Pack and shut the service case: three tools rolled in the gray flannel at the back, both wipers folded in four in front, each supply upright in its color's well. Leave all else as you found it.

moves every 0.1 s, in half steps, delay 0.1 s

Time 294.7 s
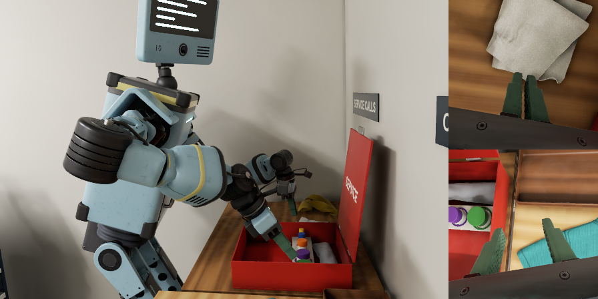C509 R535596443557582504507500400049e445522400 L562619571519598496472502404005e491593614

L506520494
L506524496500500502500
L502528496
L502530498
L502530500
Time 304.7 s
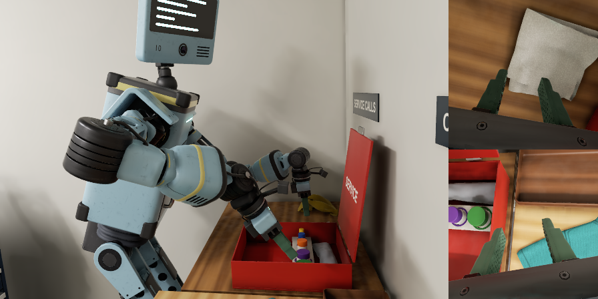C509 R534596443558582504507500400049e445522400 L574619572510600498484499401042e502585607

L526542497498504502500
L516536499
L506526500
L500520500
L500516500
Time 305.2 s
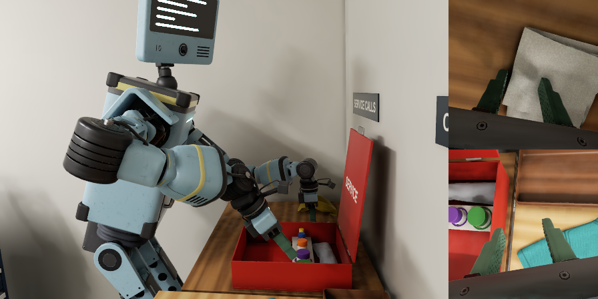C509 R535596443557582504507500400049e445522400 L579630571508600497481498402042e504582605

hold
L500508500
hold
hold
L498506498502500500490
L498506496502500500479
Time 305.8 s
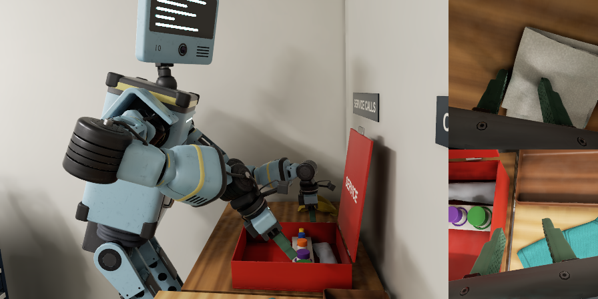C509 R534596443558582504507500400049e445522400 L579631571508600496481498402042e504582605

L498508498
L498508498500498500490
L498508498
L496508496502500500494
L496508494502500500494
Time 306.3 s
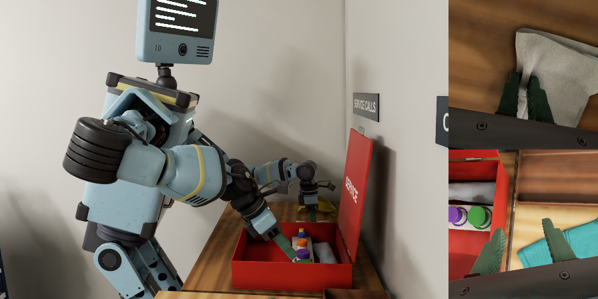C509 R534596443557582504507500400049e445522400 L579631570508600496481498402012e504582604

L496508494500500502495
L496508496500500502495
hold
L498508498
hold
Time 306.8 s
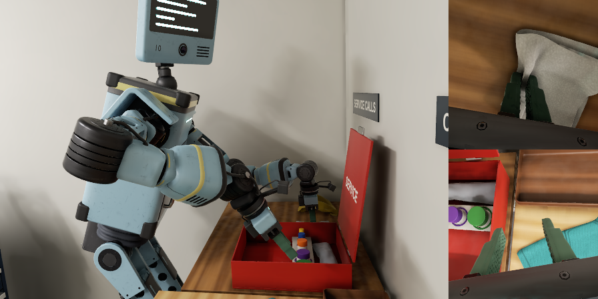C509 R534596443557582504507500400049e445522400 L579631569508600497481499402008e504582603

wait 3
L496502498498500500500
L496492496496500500500
L496478494494500500500
L496460492490500499500
L495450488486500499500
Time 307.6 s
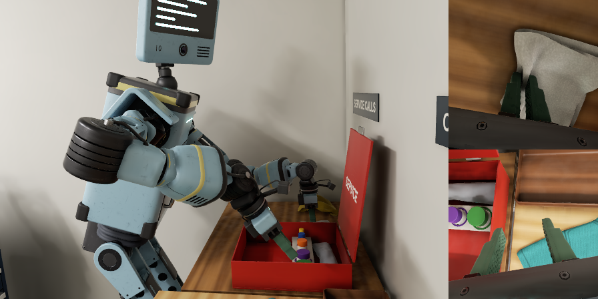C509 R535596443557582504507500400049e445522400 L579629568508599495481496402008e504583603

L493444486482500499500
L489442483480498501500
L489446483480498501500
L491458485484500501500
L495474490490500501500
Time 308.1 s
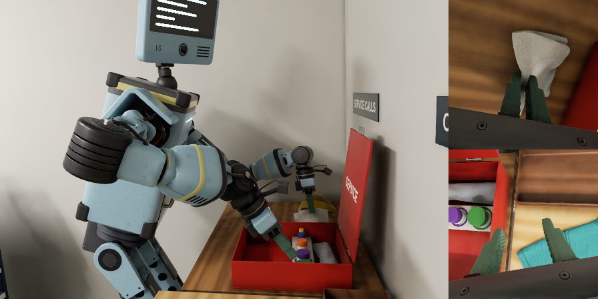C509 R535596443558582504507500400049e445522400 L576614564509597479482481404008e503584604

L498488494
L500496498498500500500
hold
hold
L494488496496500500500
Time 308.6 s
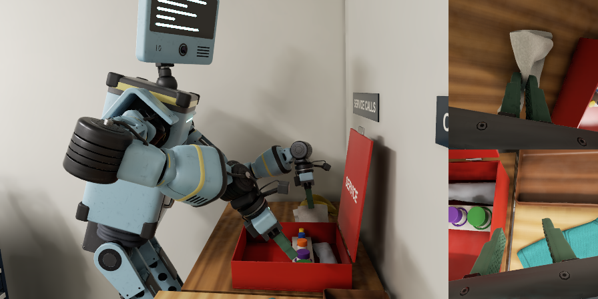C509 R535596443557582504507500400049e445522400 L576610563509596474482476405008e503584604

L489472489490500499500
L481448481482500501500e498504500
L473428474474498503500e496504500
L462422466470498502500e495504510
L452426457470498502500e495506522
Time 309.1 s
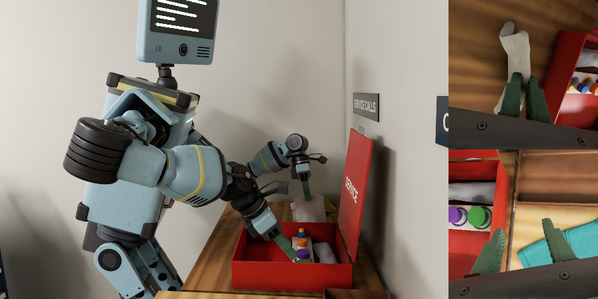C509 R535596443557582504507500400049e445522400 L572600559509592462482464408008e502585604

L443436451470498504500e492508530
L439444447470500504500e490508532
L437456438476500505500e492506530
L438472430482500505500e497504524
L440486425488502503500e494506498
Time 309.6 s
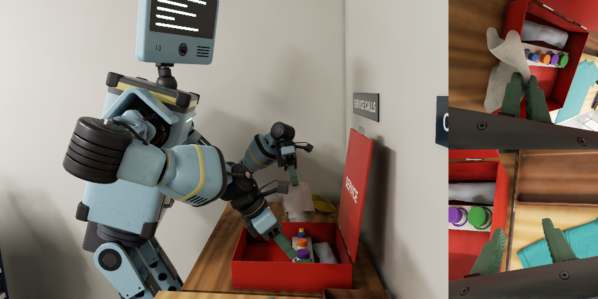C509 R535596443558582504507500400049e445522400 L557583546508580440485441420008e500586611

L442494421492502504500
L445498417494500502500
L444498419496500502500
L444498419496502502500
L446502419496502502500
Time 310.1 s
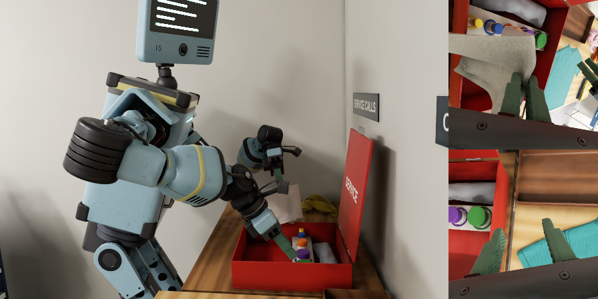C509 R535596443557582504507500400049e445522400 L541581524505575434486435425008e496589604

L451508417
L457512415
L461516414502502500500
L465520414504502500500e501486454
L470530420506502500500e512480467
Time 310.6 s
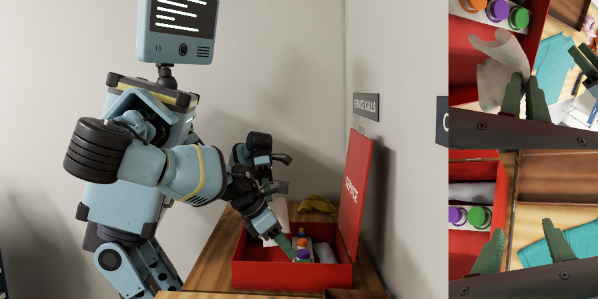C509 R535596443557582504507500400049e445522400 L529584502504574433485434426008e492589590

L474542430508502500500e508482468
L481558447514500499500e513480479
L488568461518500499500e517480485
L495558478516502499500e519482491
L499538488510502499500e520484499
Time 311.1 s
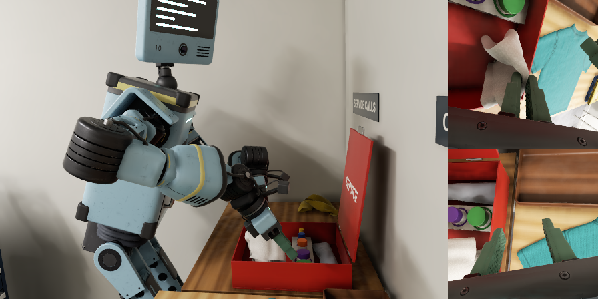C509 R534596443558582504507500400049e445522400 L523596484503581442485443419008e495584582

L500518496e514490503
hold
hold
hold
hold
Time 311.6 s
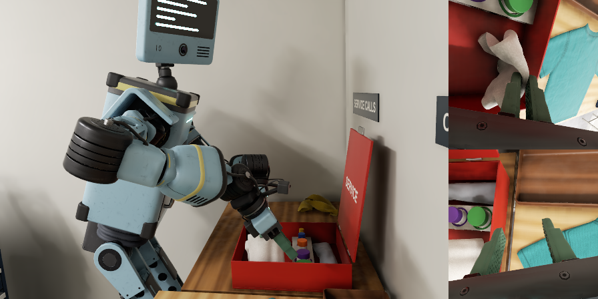C509 R535596443557582504507500400049e445522400 L523602483503584446484447417008e498582582

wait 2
L503500522504500498500
L509500547508500498500
L516500575512498497500
L521498595514498497500
L522498605514500495500
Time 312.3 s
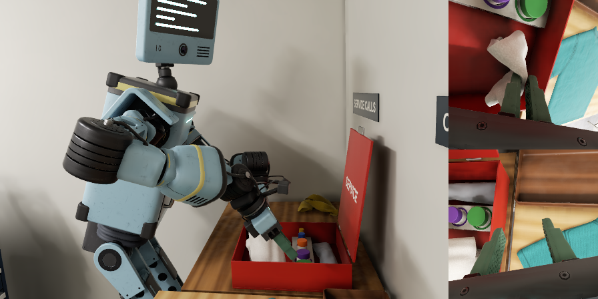C509 R535596443558582504507500400049e445522400 L524602492505587450483452414008e499583588

L522500603514500495500e518500573
L521502599514500497500
L519504595514500497500
L517508589512500497500
L514512577512500497500
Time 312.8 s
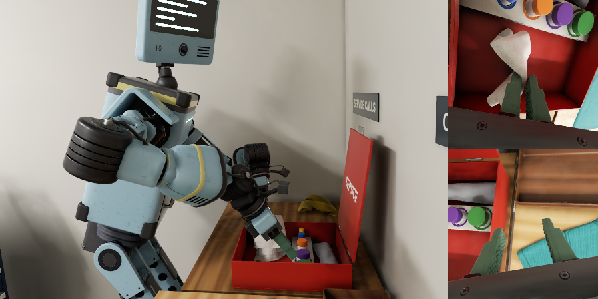C509 R535596443558582504507500400049e445522400 L530602519509592461482463409008e502584607

L508520544510500499500
L502528508508500500500
L497534482508500502500
L494534468508500500500
L492532462508500500500
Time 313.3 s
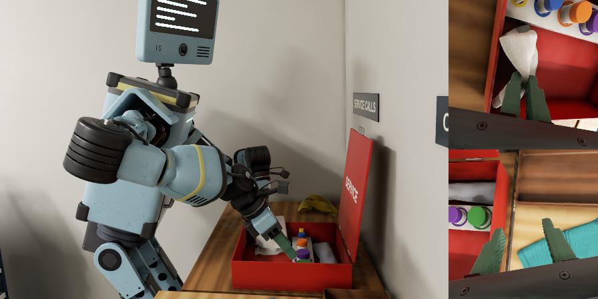C509 R534596443557582504507500400049e445522400 L531608528510595470482472406008e502585612

L492530462508500500500
L494530464508500500500
L494532464510502499500
L492534464510502499500
L492532465510500501500
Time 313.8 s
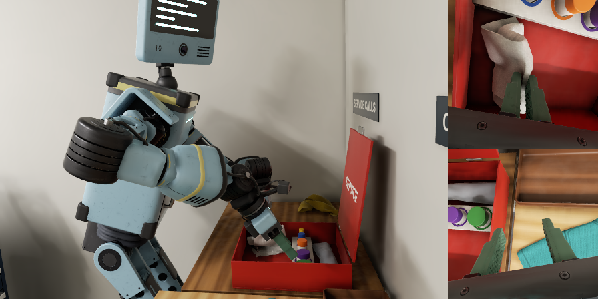C509 R535596443557582504507500400049e445522400 L529616518509597478481480404008e502584601

L493526474508500500500
L497518482506500498500
L499510490
L498504496
hold
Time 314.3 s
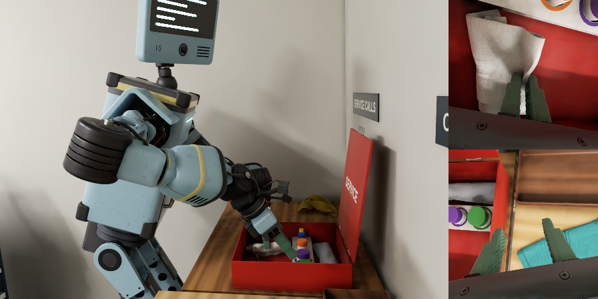C509 R535596443557582504507500400049e445522400 L528623511510598485481487403008e501584593

hold
L500486500502500498500
L500470498502500496500
L500452496504500494500e519480489
L500444494507498490500
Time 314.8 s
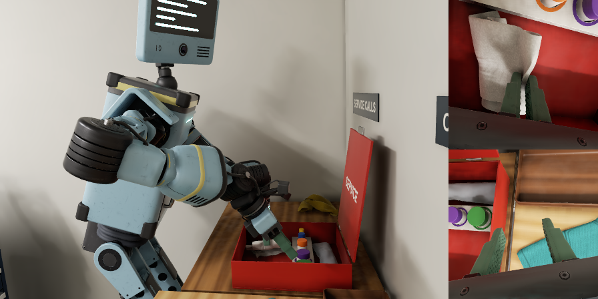C509 R535596443557582504507500400049e445522400 L528619511511598486481488403008e501583592

L499440486511500491500e524464469
L497444480513500491500e532450464
L497454480512500493500e534446468
L497468486508500494500e527454477
L498482492e515474489
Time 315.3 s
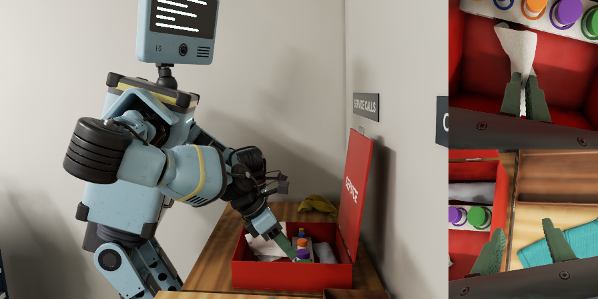C509 R535596443557582504507500400049e445522400 L527604507519598495481499402008e509572585

Le504490496
hold
L500500500500500500500
hold
hold
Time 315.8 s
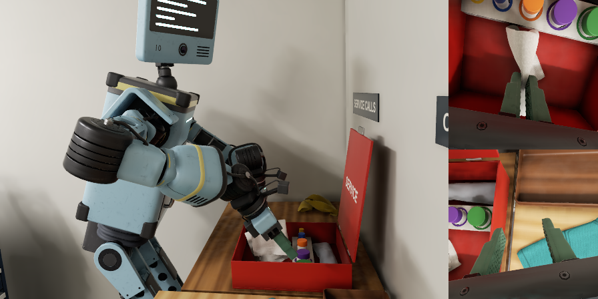C509 R535596443557582504507500400049e445522400 L527603507520598496481500402008e511569584

hold
hold
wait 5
L500508504
L501516510500500502500e509496513
L503526520502500504500e515494525
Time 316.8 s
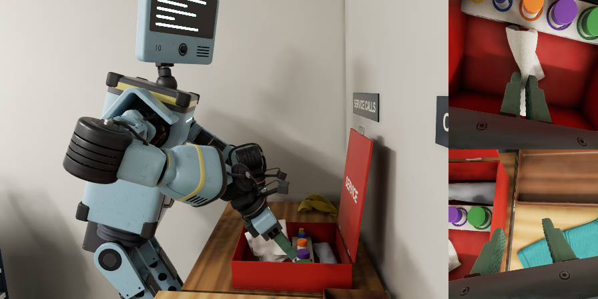C509 R535596443557582504507500400049e445522400 L527604507520598496481500402008e510569584

L506532530e510502533
L508538538500500504500
L508538542500500504500
L508538540500500504500
L508536536502500504500
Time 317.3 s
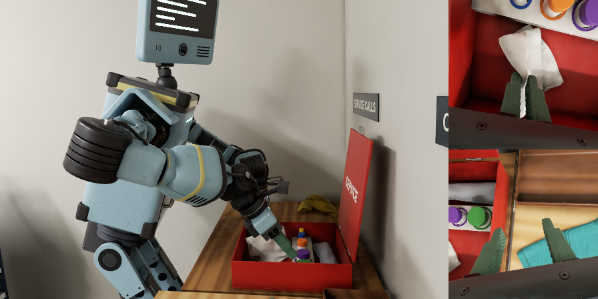C509 R535596443558582504507500400049e445522400 L529612515517598497481500402008e512571593

L507528526
L503518516
hold
L500502502
L500500500
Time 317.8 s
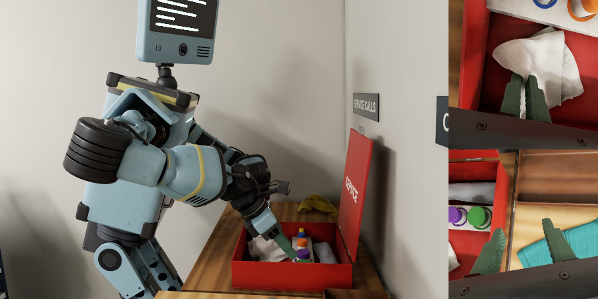C509 R535596443557582504507500400049e445522400 L530619521515599497481500402008e511574599

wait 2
L502500506
L501502514
L503502526500500502500
L504502532
L504502528500500502500
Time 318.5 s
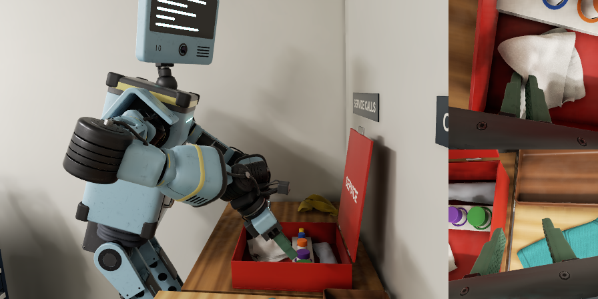C509 R535596443557582504507500400049e445522400 L530619525515599497481500402008e511574602

L503502520
hold
hold
hold
hold
L500504498500500502500
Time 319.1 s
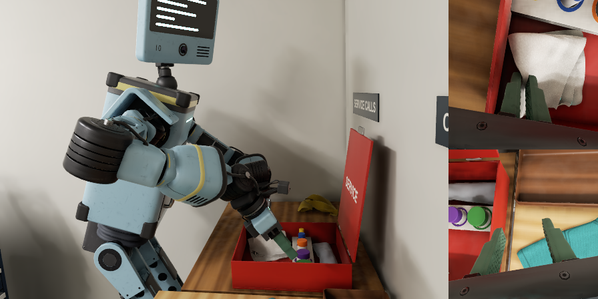C509 R535596443557582504507500400049e445522400 L531619529514599497481500402008e511575606

L498510498
L496518496502500502500
L496524494502500502500
L498526492500500504500
L498524494e498502496
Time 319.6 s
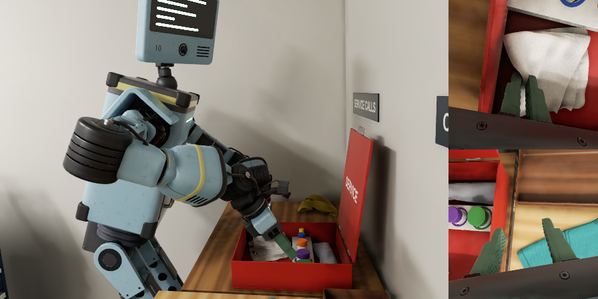C509 R534596443557582504507500400049e445522400 L530623528512599498481500402008e510576605

L498518496500500502500
L500512498
L500506500500500502500
hold
L500500500
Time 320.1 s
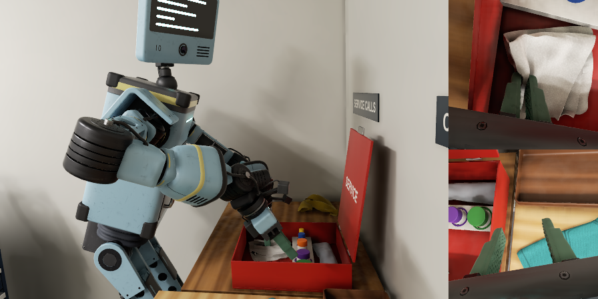C509 R535596443557582504507500400049e445522400 L530627527510599498481500402008e510576604

hold
L500500500500500500504
hold
L500500500502500500510
L500502502504500498500
L500500502504500498500
L502500502504500498500
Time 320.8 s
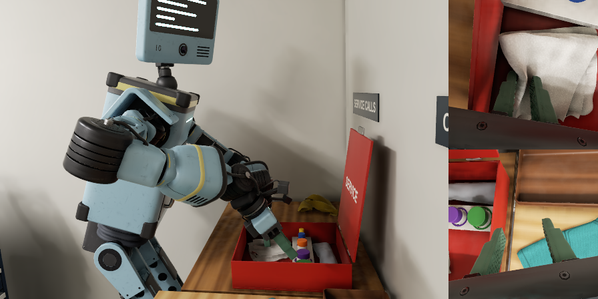C509 R535596443557582504507500400049e445522400 L530627527511599500481502402019e510576603

L502500502506500500508
L500502504506500500500
L500500502504500498503
L500498502502500498500
L500492500502500500500
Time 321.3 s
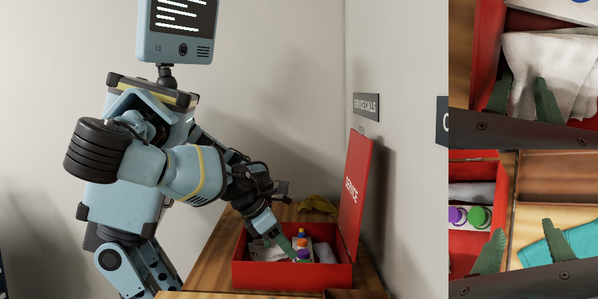C509 R535596443557582504507500400049e445522400 L530627528511599504481506402030e510576602

L502478498
L502460494498500500500
L503442490496500498500
L505430486494500498500
L507424478492500496500
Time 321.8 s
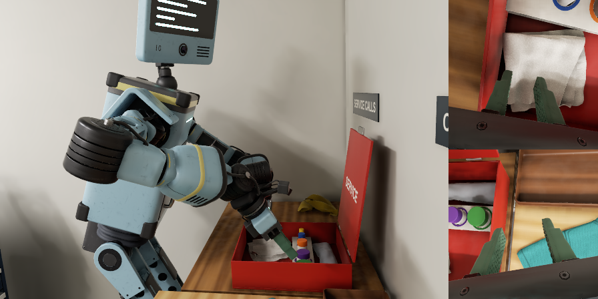C509 R535596443557582504507500400049e445522400 L531617526512599503481505402030e512573601

L507426476492500494500e527460489
L507442480494500494500e530452496
L505462488496500496500e520466497
L500482494
L500496498498500500500
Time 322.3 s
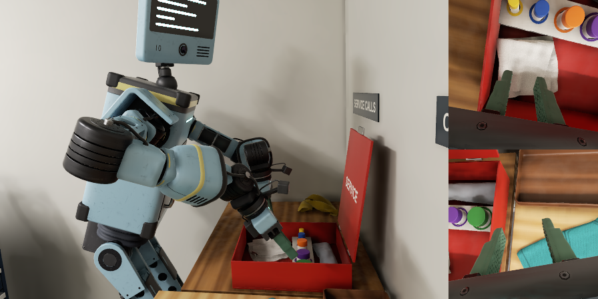C509 R535596443558582504507500400049e445522400 L532602522517599497481501402030e518564599

hold
hold
L494494506e506494508
L487486515498500502500e511486521
L476474531496500504500e518474541
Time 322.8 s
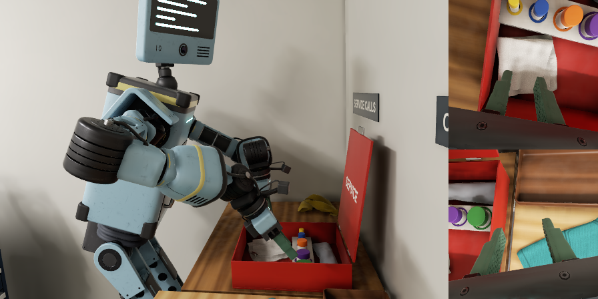C509 R535596443557582504507500400049e445522400 L531601522517599496481500402030e518563600

L468466542494500504500e521466555
L463464546492500506500e519468559
L463464546492500506500e515466557
L472472535e510474541
L483482523498500504500e503488524
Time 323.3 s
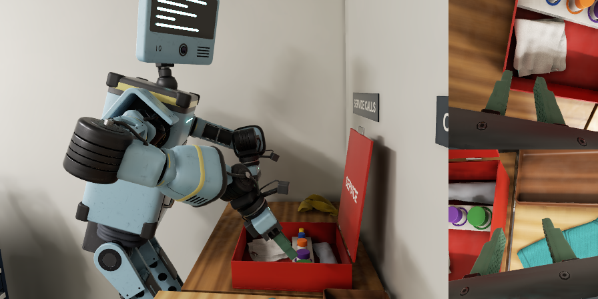C509 R535596443558582504507500400049e445522400 L523592533513599490481492402030e523556613

L491494510
hold
L498500500
hold
hold
Le492520496
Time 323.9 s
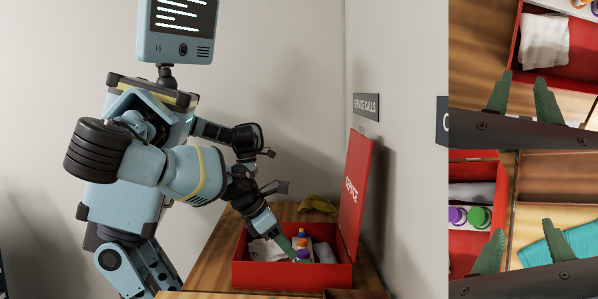C509 R535596443557582504507500400049e445522400 L521590535512599489481492402030e523554616

Le482540491
L500500498e479548489
Le479542489
hold
L500500500
